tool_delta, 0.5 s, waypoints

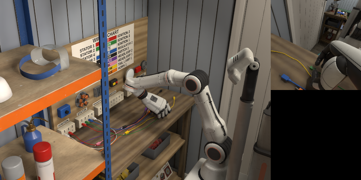R 163 989 1658, 17 91 38, 91 0 -42, 6, tips 24 47 155, 25 86 157, 9 62 106, -14 57 93, -30 55 85. Base. Camera 1011, 0 45 89, 100 -1 0

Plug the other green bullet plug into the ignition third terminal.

R499503520505501488499t500501500i500499500m500500500r500500500l500500500 B500500500
